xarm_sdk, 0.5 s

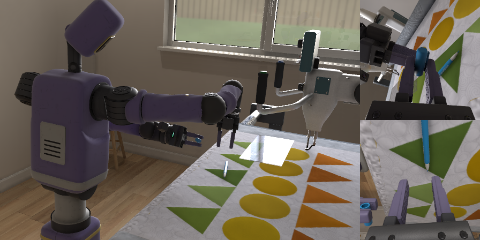R 304 -390 1014, -18 -1 -98, 26 -96 -4, 30. L 255 -316 1025, 6 -100 -4, -42 1 -91, 14. Camera -827 -713 1437, 88 38 -29, 41 -91 5
right.set_servo_cartesian([303.7, -389.9, 1013.6, -177.5, 10.2, 15.6])
right.set_gripper_position(375)
left.set_servo_cartesian([254.5, -316.0, 1025.2, -92.8, -25.0, -175.3])
left.set_gripper_position(175)

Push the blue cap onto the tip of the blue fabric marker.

right.set_servo_cartesian([295.5, -403.4, 981.9, -180.0, 12.7, 16.5])
left.set_servo_cartesian([224.0, -328.9, 1022.1, -90.7, 2.6, -182.9])
left.set_gripper_position(0)
